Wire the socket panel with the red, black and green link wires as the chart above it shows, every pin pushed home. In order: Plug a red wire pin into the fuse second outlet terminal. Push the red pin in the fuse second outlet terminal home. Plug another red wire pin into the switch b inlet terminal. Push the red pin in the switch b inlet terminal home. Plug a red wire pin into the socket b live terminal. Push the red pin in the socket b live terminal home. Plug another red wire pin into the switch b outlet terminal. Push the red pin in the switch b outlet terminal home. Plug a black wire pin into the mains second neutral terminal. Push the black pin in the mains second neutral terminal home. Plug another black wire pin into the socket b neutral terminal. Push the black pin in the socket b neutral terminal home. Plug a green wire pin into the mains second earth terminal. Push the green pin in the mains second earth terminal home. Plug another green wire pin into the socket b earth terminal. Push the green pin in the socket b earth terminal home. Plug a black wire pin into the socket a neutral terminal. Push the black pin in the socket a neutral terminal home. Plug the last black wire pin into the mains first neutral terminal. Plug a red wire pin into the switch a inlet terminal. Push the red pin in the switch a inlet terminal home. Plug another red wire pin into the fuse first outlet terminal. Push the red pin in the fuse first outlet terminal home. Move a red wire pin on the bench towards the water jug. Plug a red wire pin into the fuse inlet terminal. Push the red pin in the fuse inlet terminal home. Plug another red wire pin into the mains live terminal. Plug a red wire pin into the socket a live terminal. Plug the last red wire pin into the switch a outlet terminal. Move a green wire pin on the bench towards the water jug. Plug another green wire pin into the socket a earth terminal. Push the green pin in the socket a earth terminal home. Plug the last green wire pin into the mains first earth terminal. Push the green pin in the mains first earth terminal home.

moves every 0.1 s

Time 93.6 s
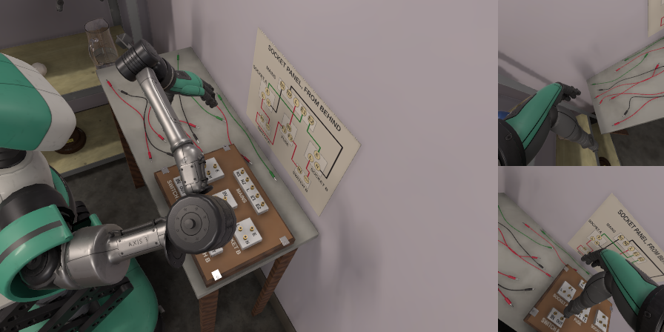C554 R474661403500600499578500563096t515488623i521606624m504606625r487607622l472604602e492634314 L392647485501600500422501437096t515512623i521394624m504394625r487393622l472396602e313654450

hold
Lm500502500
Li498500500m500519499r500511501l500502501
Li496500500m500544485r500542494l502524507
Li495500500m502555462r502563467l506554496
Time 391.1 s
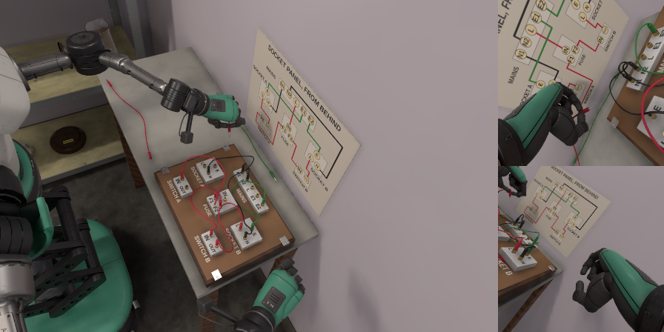C554 R536697312533582546548443567005t518532606i518561607m507544574r490540566l478539560e431672250 L503692420518592535402521495000t518463605i519446607m507455563r490457556l478459551e402665452

L501499464512516499500
L502500464512515499500
L502500464512515499500
L501500464512516499500
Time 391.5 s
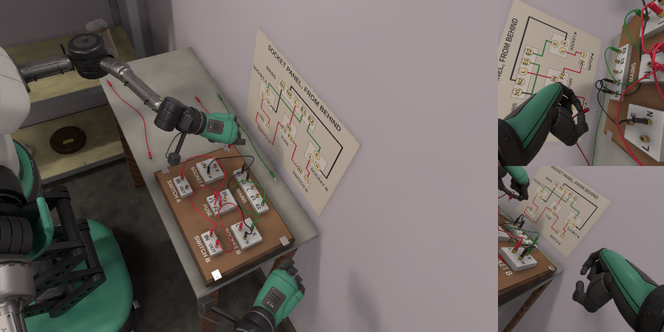C554 R536697312533582546548443567005t518532606i518561607m507544574r490540566l478539560e431672250 L505692405528585545404520521000t518463605i519446607m507455563r490457556l478459551e406663446

L501500465512516499500e507493485
L501500465511516499500
L501500465511516499500
L501501465512516499500
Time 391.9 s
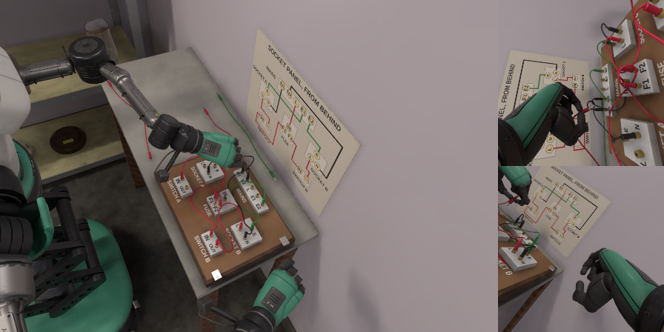C554 R536697312533582546548443567005t518532606i518561607m507544574r490540566l478539560e431673250 L506692389541575552413514548000t518463605i519446607m507455563r490457556l478459551e409661439

L501503466512516499500
L501508470511515499500
L501514476510513499500
L500518484508510500500e502502492
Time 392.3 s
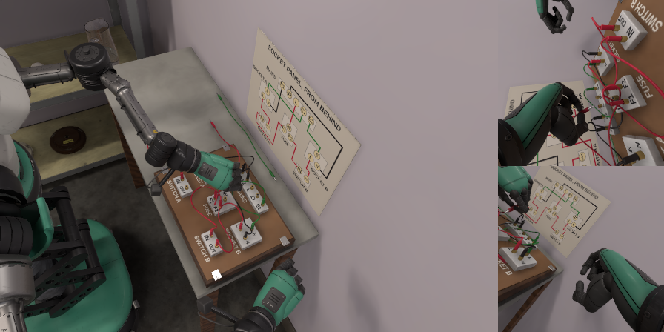C554 R536697312533582546548443567005t518532606i518561607m507544574r490540566l478539560e431673250 L508695376553565554426505567000t518463605i519446607m507455563r490457556l478459551e412661433

L500519491505507500500e501507496
L500516496502504500500e500513500
L499512498e500515501
L499506500e500510501
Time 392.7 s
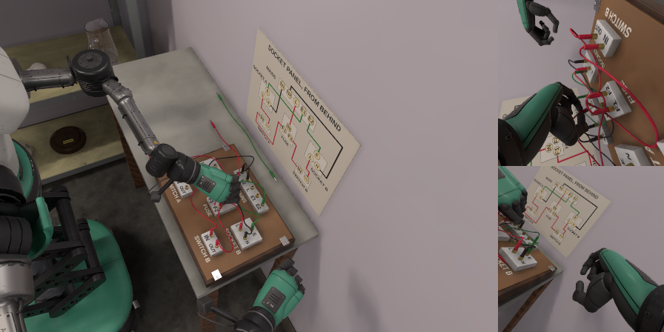C554 R536697312533582546548443567005t518532606i518561607m507544574r490540566l478539560e431672250 L508701374556563553431501572000t518463605i519446607m507455563r490457556l478459551e412665432

L500501501e500505501
hold
hold
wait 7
L499501501
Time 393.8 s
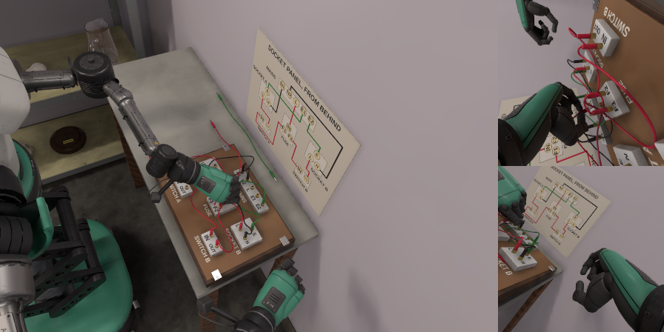C554 R536697312533582546548443567005t518532606i518561607m507544574r490540566l478539560e431672250 L508702374556563553430501572000t518463605i519446607m507455563r490457556l478459551e412666432

L499502502
L500504502
L500505501
L499506500
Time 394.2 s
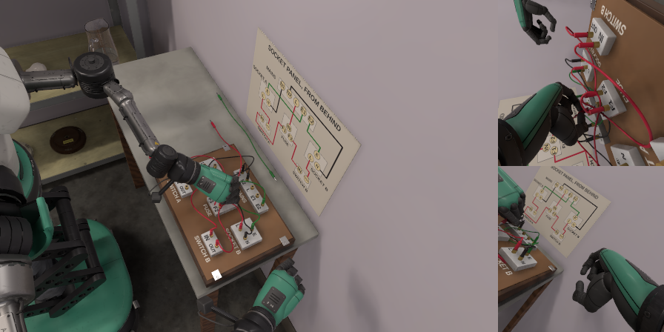C554 R536697312533582546548443567005t518532606i518561607m507544574r490540566l478539560e431672250 L508703375556563553430501572000t518463605i519446607m507455563r490457556l478459551e412667432

L498505499
L497503499t500496499i501506496
L497502498498500500500
L496500497494500501500
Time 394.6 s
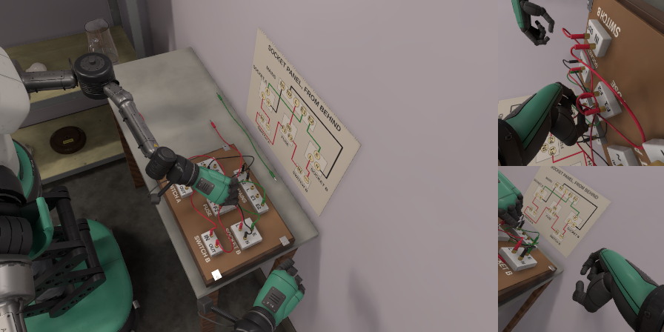C554 R536697312533582546548443567005t518532606i518561607m507544574r490540566l478539560e431672250 L507705374557563553430502572000t517463606i519446607m507455563r490457556l478459551e412668433

L495499496490501503500
L494498496488501503500
L494498495488501503500
L494499496490501503500
